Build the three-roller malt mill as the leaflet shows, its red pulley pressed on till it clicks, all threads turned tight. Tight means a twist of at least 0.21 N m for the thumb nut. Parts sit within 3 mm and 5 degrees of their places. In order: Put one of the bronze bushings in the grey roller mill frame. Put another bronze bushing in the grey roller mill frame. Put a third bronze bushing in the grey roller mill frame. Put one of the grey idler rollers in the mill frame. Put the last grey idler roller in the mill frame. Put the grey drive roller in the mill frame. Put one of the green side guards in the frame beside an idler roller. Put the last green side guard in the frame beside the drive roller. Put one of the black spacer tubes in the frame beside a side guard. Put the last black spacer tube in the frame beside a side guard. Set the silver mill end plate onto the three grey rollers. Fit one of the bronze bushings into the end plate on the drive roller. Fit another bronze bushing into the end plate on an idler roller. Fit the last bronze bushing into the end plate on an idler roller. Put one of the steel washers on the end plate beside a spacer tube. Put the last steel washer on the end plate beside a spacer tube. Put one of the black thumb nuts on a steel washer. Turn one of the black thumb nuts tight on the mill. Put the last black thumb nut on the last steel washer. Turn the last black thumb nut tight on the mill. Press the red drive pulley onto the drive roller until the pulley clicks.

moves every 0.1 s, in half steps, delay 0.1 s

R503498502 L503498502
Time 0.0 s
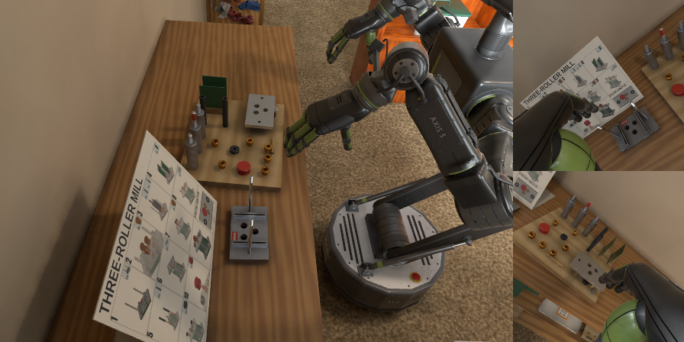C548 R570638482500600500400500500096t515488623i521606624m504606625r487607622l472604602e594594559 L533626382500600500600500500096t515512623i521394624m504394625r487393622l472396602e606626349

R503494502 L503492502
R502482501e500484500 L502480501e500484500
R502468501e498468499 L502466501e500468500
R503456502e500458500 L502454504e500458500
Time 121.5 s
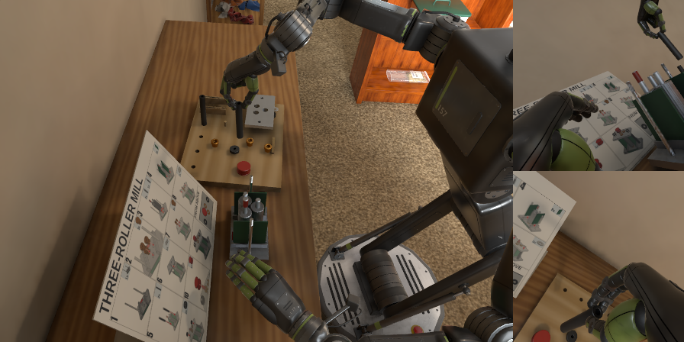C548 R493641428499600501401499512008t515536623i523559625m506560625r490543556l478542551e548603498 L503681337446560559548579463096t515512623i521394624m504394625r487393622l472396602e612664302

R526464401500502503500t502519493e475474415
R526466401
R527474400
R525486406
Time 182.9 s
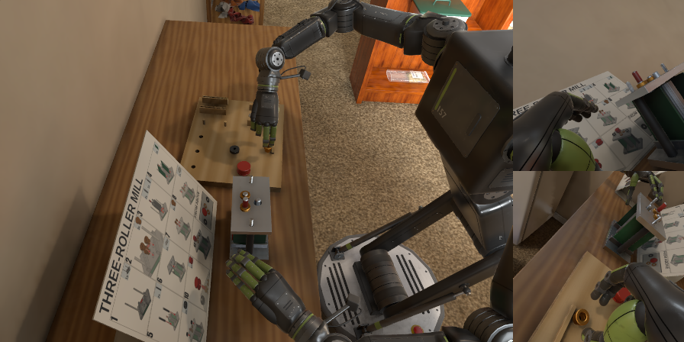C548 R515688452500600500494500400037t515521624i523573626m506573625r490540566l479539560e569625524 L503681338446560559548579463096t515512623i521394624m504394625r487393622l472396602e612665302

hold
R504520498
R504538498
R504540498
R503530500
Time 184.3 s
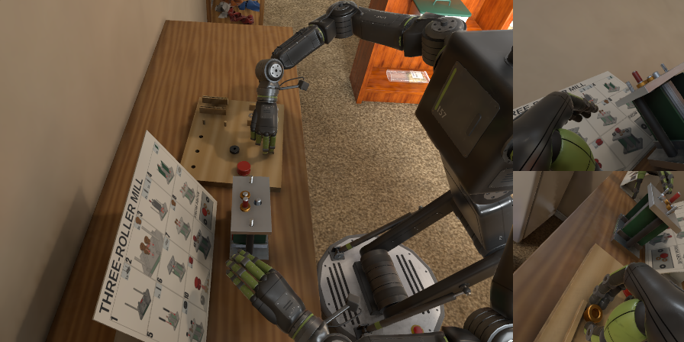C548 R515697452500600500494500400020t515530624i523565625m506566625r490540566l479539559e568628522 L503681338446560559548579463096t515512623i521394624m504394625r487393622l472396602e612665302

Rt503527490i498482495m499485495r500500497l500500497
Rt504534484i497481493m499483492l501501497
Rm500485493r500500497
Rt504533485r500500497l501501498
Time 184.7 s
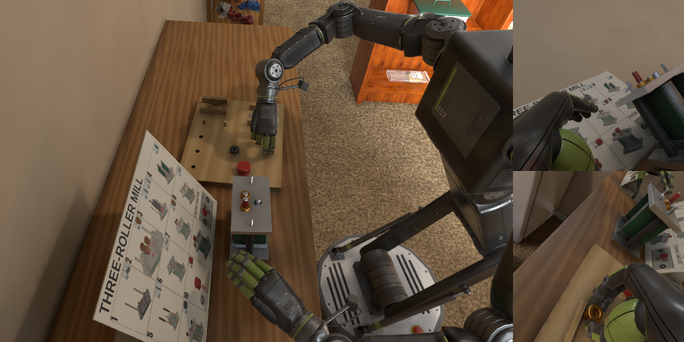C548 R515697452500600500494500400014t515532624i524561625m506562624r490540563l479539556e568628522 L503681338446560559548579463096t515512623i521394624m504394625r487393622l472396602e612665302

Rt503530487l500500498
Rt503528488i497484494m499487494r500500497l500500498
Rt502524490i498486495m499489495r500501497l500500498
Rt502521492i498488496m499490496l500501498
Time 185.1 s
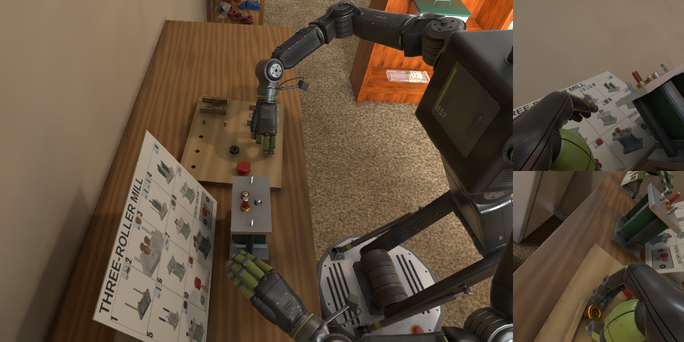C548 R515697452500600500494500400015t515532624i524562625m507562624r490540560l479540554e568628522 L503681338446560559548579463096t515512623i521394624m504394625r487393622l472396602e612665302

Rt502519493i498489496m499491497r500501498l500501498
Rt502518494i498490497m499492497
Rt502517494r499501499l500501499
Rt502518494
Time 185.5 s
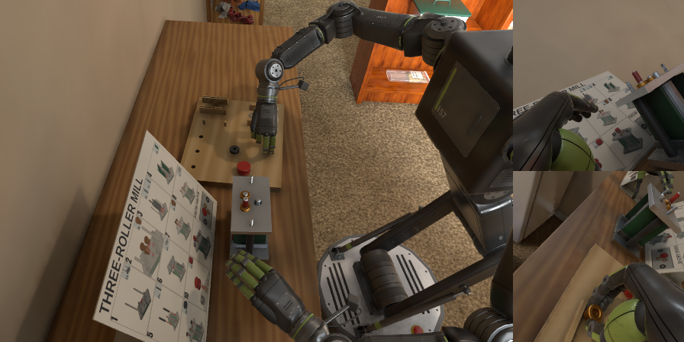C548 R515697452500600500494500400015t515532624i524562625m506562625r490541557l478541552e568628522 L503681338446560559548579463096t515512623i521394624m504394625r487393622l472396602e612665302

Ri498489497r499501499
R503494500t502520493i498487496m500490496r500501499
R503474500t502521493
R501450496r500501499
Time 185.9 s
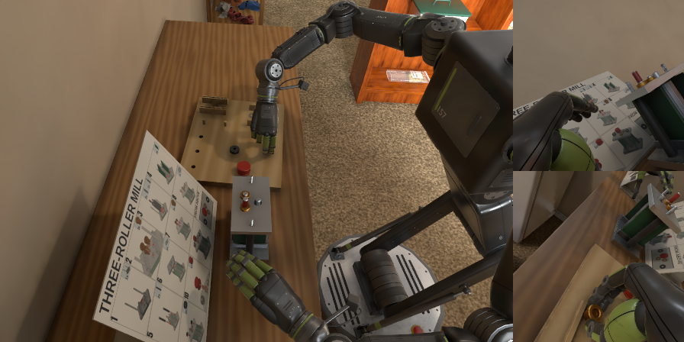C548 R515696452500600500494500400015t515532624i524562626m506562625r490542556l478542551e568628523 L503681338446560559548579463096t515512623i521394624m504394625r487393622l472396602e612665302

R496432469t502520493i497488496
R494426439501498498500t502519493i497489496m500491496e467474477
R491432420t501518494m500492497
R488440407500496500500t501517494i498489496
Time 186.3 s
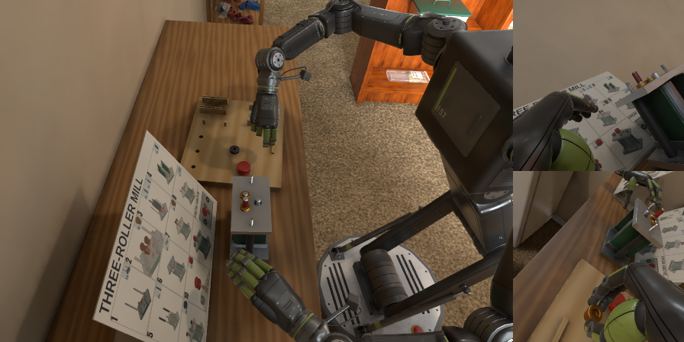C548 R514684445501600500495500400015t515531624i524561626m506562625r490543556l478542551e565624521 L503681338446560559548579463096t515512623i521394624m504394625r487393622l472396602e612665302

R489448403t501518494m499492497
R489450403500496500500t502518494
R489452403500496500500t502519494e448482427
R489452403499496502500e454476426
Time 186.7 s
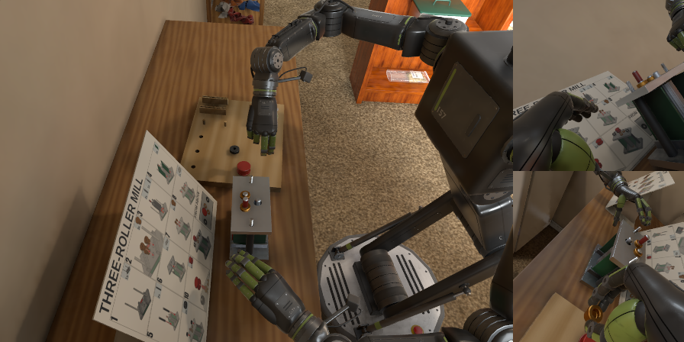C548 R511672424501600501498501400015t515531624i523561625m506562625r490543556l478542551e554621508 L502681338446560559548579463096t515512623i521394624m504394625r487393622l472396602e612665302

R489452403499496502500
R489454403499496502500
R489456403500496500500
R489460403499496502500
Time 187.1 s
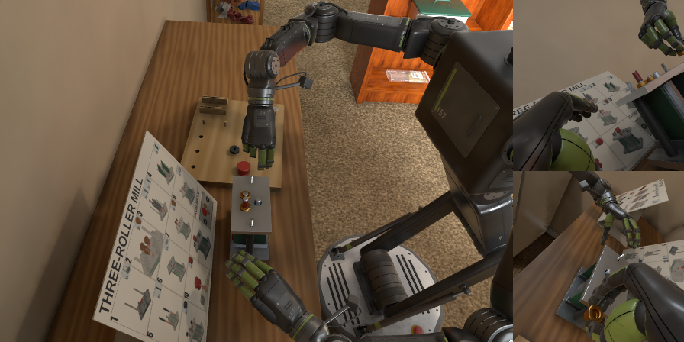C548 R509662403501600501501501400015t515531624i523561625m506562625r490543556l478542551e544616490 L503681337446560559548579463096t515512623i521394624m504394625r487393622l472396602e612665302

R491474404499496502500e480482406
R491492414
R495516448
R499534484
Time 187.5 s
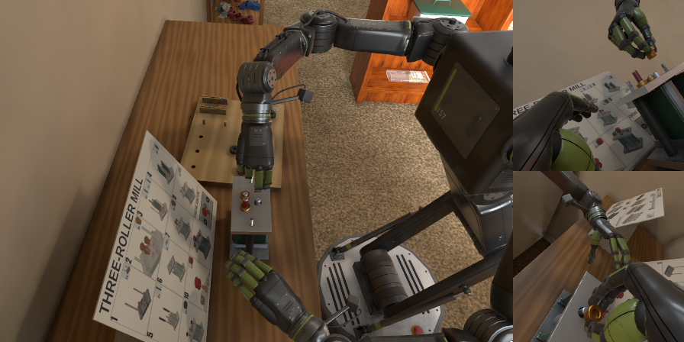C548 R506657381501600501503501400015t515531624i523561625m506562625r490543556l478542551e540613470 L503681337446560559548579463096t515512623i521394624m504394625r487393622l472396602e612666302

R502526504
hold
R502498504
R502498501
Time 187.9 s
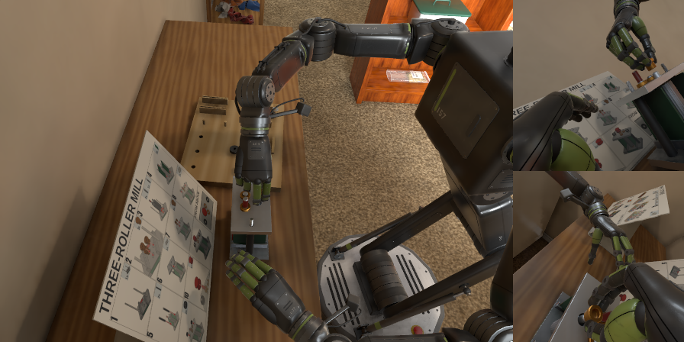C548 R506662379500600500503500400015t515531624i523561625m506562625r490543556l478542551e540616468 L503681338446560559548579463096t515512623i521394624m504394625r487393622l472396602e612665302

hold
R503502502497500500500
R502504504494500501500
R501506506
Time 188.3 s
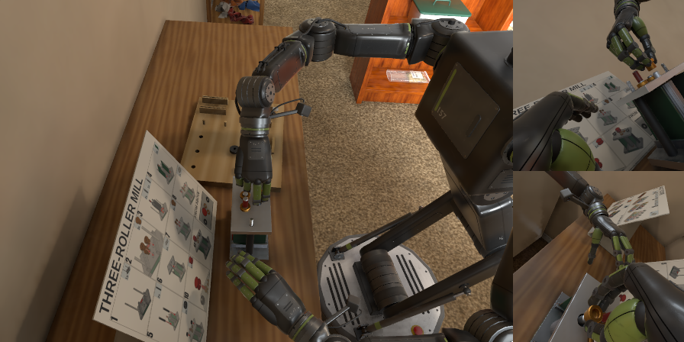C548 R506662379500600500503500400015t515531624i523561625m506562625r490543556l478542551e540616468 L503681337446560559548579464096t515512623i521394624m504394625r487393622l472396602e612665302

R502506504
R502506501
R502506501
R502508501
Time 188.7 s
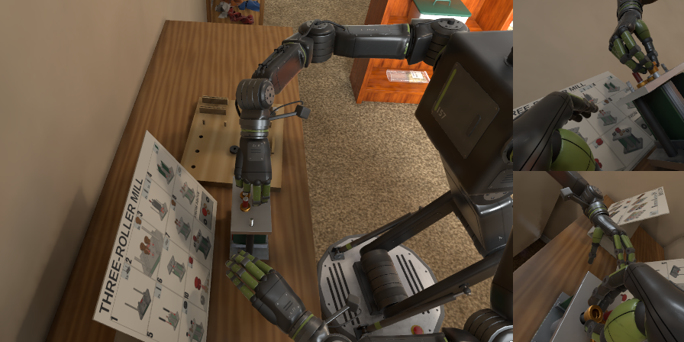C548 R506664379500600498503498400015t515531624i523561625m506562625r490543556l478542551e540618469 L503681337446560559548579463096t515512623i521394624m504394625r487393622l472396602e612665302

R502508504
R502506504
R502506501
R502506501
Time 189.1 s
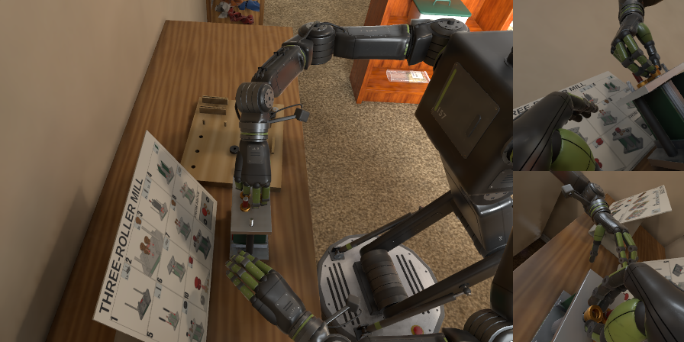C548 R505666379500600498503498400015t515531624i523561625m506562625r490543556l478542551e540619469 L503681337446560559548579463096t515512623i521394624m504394625r487393622l472396602e612665302

R503504502
R502502504
hold
hold
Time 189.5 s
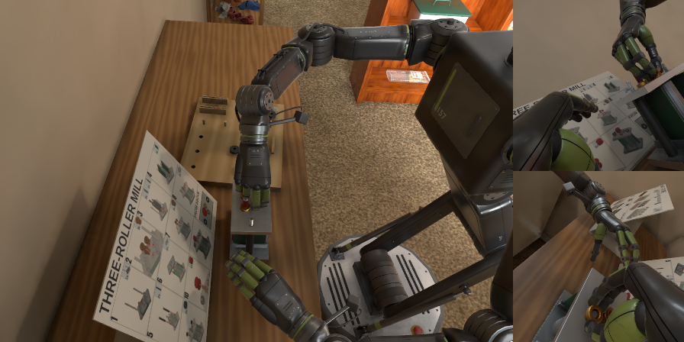C548 R505668379500600498503498400015t515531624i523561625m506562625r490543556l478542551e540620469 L503681337446560559548579463096t515512623i521394624m504394625r487393622l472396602e612665302

hold
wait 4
R502500504
R503502502
R503502502
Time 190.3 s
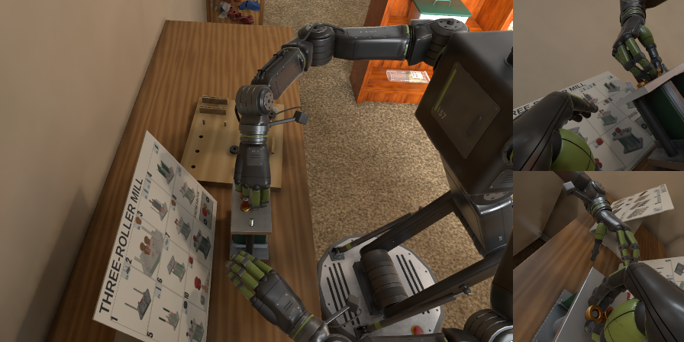C548 R505668379500600498503498400015t515531624i523561625m506562625r490543556l478542551e540620469 L503681337446560559548579463096t515512623i521394624m504394625r487393622l472396602e612665302

R502502501t501514496i499492498m500494498
Rt500505499i500497499m500498499
Rt500499500i500501500m500501500
R502502504t500497500i499503500m500503500
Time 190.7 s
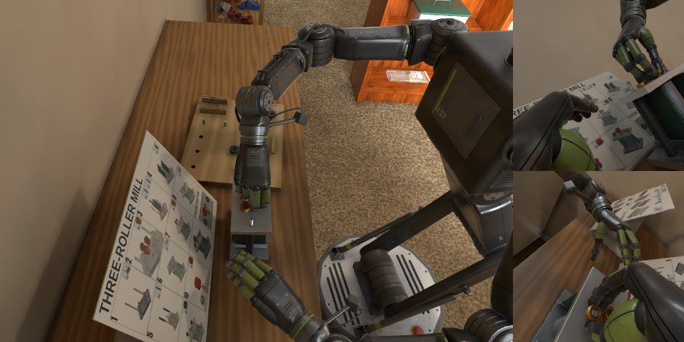C548 R505669379500600498503498400016t515531624i524562626m506562625r490543556l478542551e540620469 L503681337446560559548579463096t515512623i521394624m504394625r487393622l472396602e612665302

R502502504t500495500i499505500m500505500
Rt500493500i500507499m500506500r500498504l501498502
Rt500493500i500505499m500504500r500499504l500499503
Rt500493501i500502500r500498507l501498506
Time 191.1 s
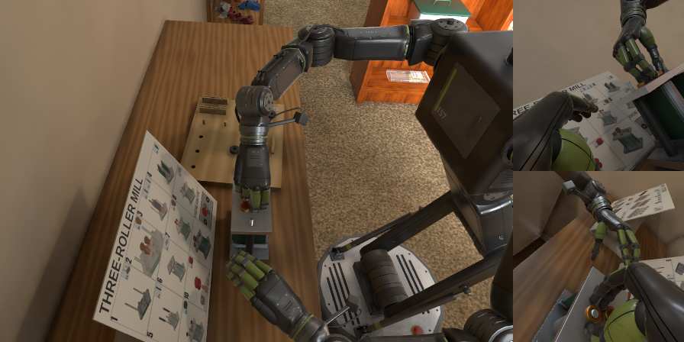C548 R505669379500600498503498400024t515528624i523567625m506567625r490542556l478541551e540620469 L503681337446560559548579463096t515512623i521394624m504394625r487393622l472396602e612665302

hold
Rt500495501r500500504l500500503
Rr500500502l500500502
Rr500500502l500500502
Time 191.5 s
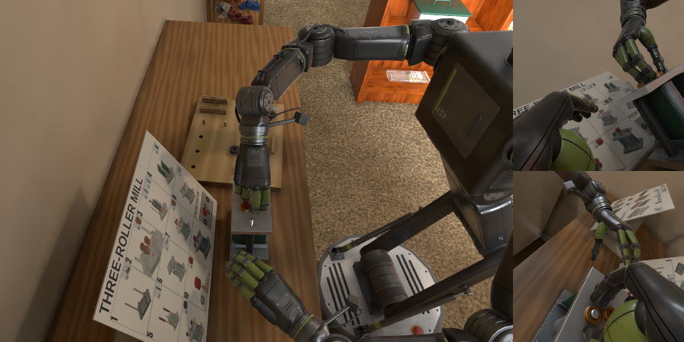C548 R505669379500600498503498400030t515524624i523569625m506569625r490541564l478540557e540620469 L503681337446560559548579463096t515512623i521394624m504394625r487393622l472396602e612665302

Rr500500502
R502498504
R502484504r500500501
R503466502t500498501
R503458502t500502500e498476499
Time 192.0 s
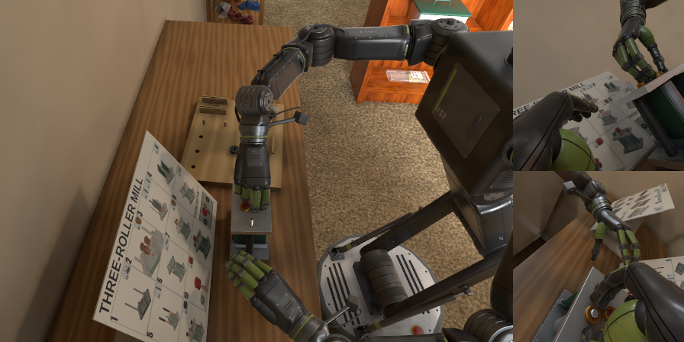C548 R505668379500600498503498400033t515521624i523569625m506569625r490541566l478539559e540620469 L503681337446560559548579463096t515512623i521394624m504394625r487393622l472396602e612666302

R503460502t500504500e496474495
R502476501
hold
hold
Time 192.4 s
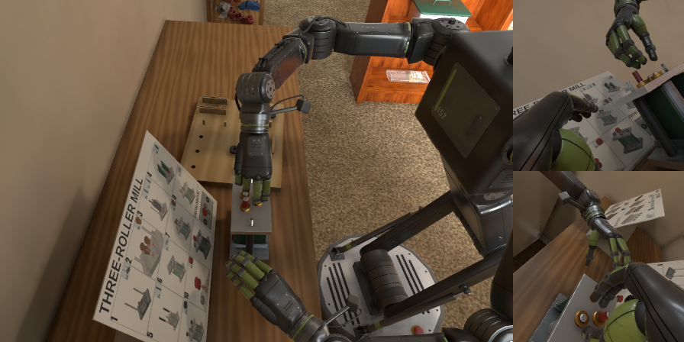C548 R505660379500600498503498400030t515524625i523569625m506569625r490540566l478539559e540615469 L503681337446560559548579463096t515512623i521394624m504394625r487393622l472396602e612666302

hold
hold
Rt500496500i500505501m500496498
Rt500485502i498517502m499484487
Rt500473501i495526501m499477470
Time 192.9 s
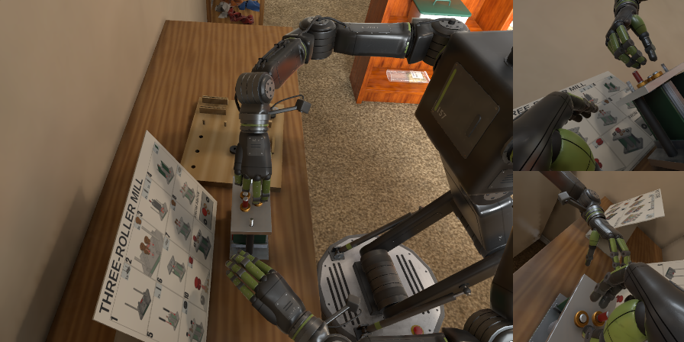C548 R505660379500600498503498400032t515523625i523572626m506567624r490540566l478539559e540615469 L503681337446560559548579463096t515512623i521394624m504394625r487393622l472396602e612665302

Rt500469498i494528498m500480459
Rt500478496i494520496m501492468
Rm501500482
Rm501499492
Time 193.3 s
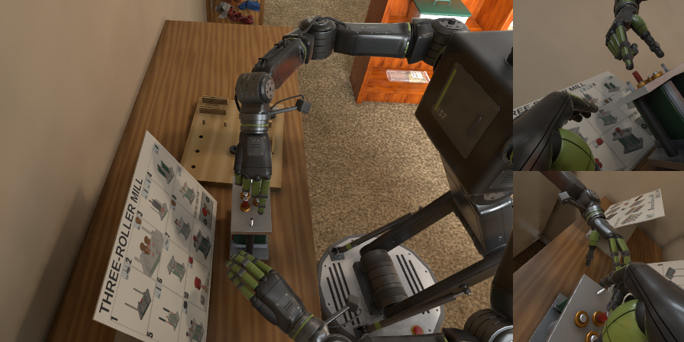C548 R505660379500600498503498400068t515491624i516603625m506544581r490540566l478539559e540615469 L503681337446560559548579463096t515512623i521394624m504394625r487393622l472396602e612665302

Rm500499495
Rt500499500
hold
hold
hold
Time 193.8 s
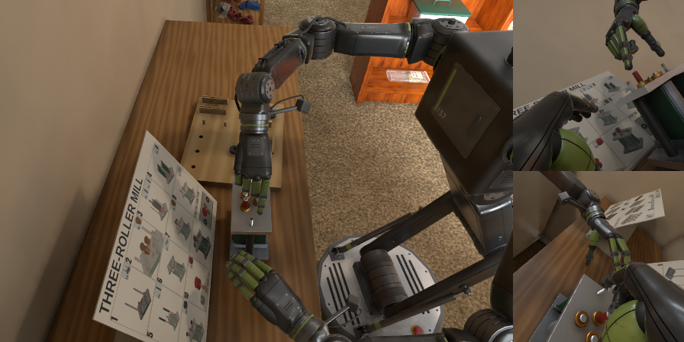C548 R505660379500600498503498400071t515487623i515603625m506544574r490540566l478539559e540615469 L503681337446560559548579463096t515512623i521394624m504394625r487393622l472396602e612665302

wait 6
R505480514500506500500t500507502i499497501
R506464528500512500500t500516501i499488501
R508472549500522500500t500516500i500488501
R513492565500532500500t500511497i500490497
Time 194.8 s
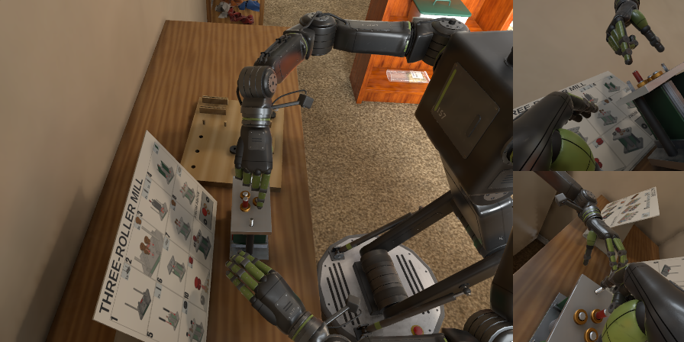C548 R506657382500600498499498400061t515494625i515598626m506544574r490540566l478540559e540613472 L503681337446560559548579463096t515512623i521394624m504394625r487393622l472396602e612665302

R514504574500536500500t500508491i500491489
R514512574500536500500t501511484i501489482e522490576
R514516574500536500500t501509486i501490486e528486575
R512516573498536499500t501511490i502490492
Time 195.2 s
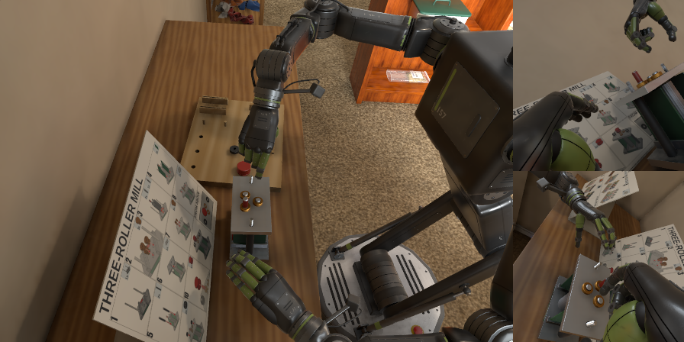C548 R508657397499600499473498404037t516511616i515581615m506544574r490540566l478540559e544611490 L503681338446560559548579463096t515512623i521394624m504394625r487393622l472396602e612665302

R512518573501538498500t499502498i500499500
R512518573501538498500t500510497i501493497m500500498r500500498l500500499
R514520574500536500500t500504499i500497499m501500500r500499500l500499500
R514520574500536500500m500500501
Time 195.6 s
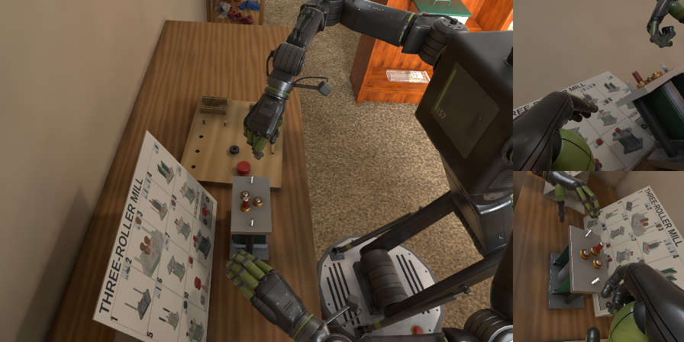C548 R510662413499600499447499415024t516519607i516574608m506544574r490540566l478540559e551610505 L503681337446560559548579463096t515512623i521394624m504394625r487393622l472396602e612666302

R514520574501536498500m500500501r500500501
R512520573501536498500t500503499i501493498m500500499r500501499l501501499
R512520573501538498500t500500501i500500501m500499500r500501500l501500500
R512518573501538498500t501505499i501495499m500500499r500500499l501500499
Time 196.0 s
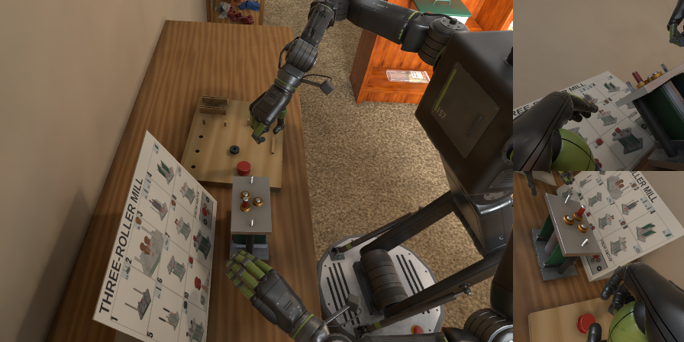C548 R512666429499600499426499433018t516524606i517570607m506544574r490540566l478539559e560612517 L503681338446560559548579463096t515512623i521394624m504394625r487393622l472396602e612666302

R512518573500536500500t500499501i499503501m500500501r500500501l500500501e540502536
R512520573500536500500
R513520571501536498500t500497501
R513520571503536500500
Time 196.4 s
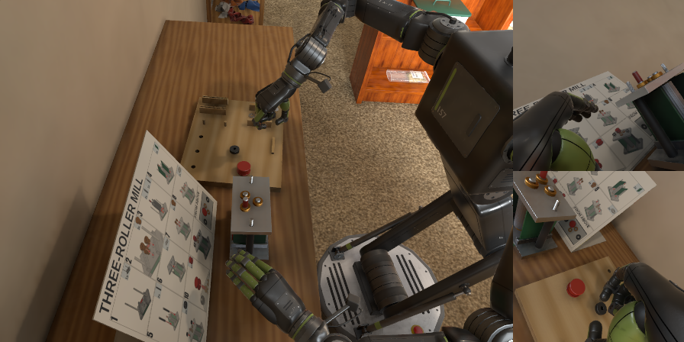C548 R515671445499600499410499457016t517525606i517569607m506543574r490540566l479539559e569613526 L503681338446560559548579463096t515512623i521394624m504394625r487393622l472396602e612665302

R512518573502536501500
R512518573500536500500
R512518573501538498500
R513520571501538498500
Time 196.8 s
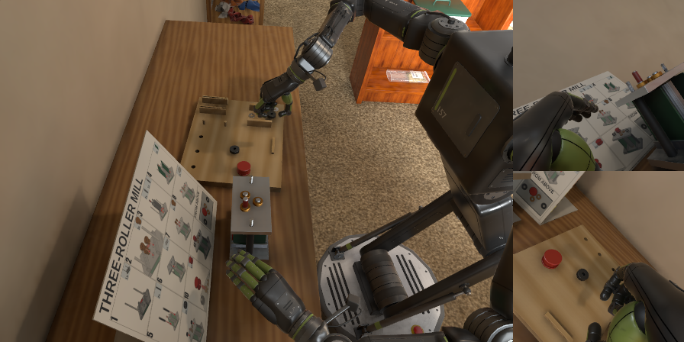C548 R517676461499600499401499484018t517523607i517570607m506543574r490540566l479539560e579615532 L503681338446560559548579463096t515512623i521394624m504394625r487393622l472396602e612665302

R513520571500536500500
R513520571500536500500
R513518571501536498500
R512520573503536500500
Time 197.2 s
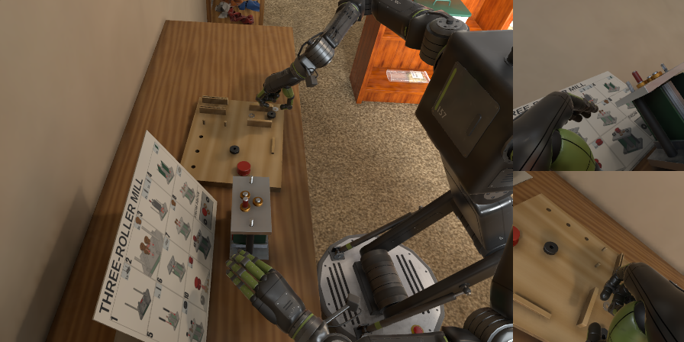C548 R519680477500600499401500512018t517523607i517570607m506543574r490540566l479539560e587616536 L503681338446560559548579463096t515512623i521394624m504394625r487393622l472396602e612665302

R512524573502536501500
R513528571500538500500
R513534571501536498500
R513540565501534498500
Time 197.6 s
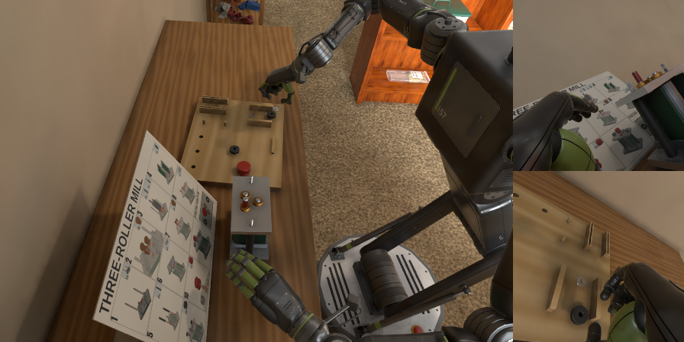C548 R522686493500600500408500540018t517523607i517570607m506543574r490540566l479539560e594616539 L503681338446560559548579463096t515512623i521394624m504394625r487393622l472396602e612665302

R508544545500524500500
R505542519502510501500
R502524504502502501500
hold
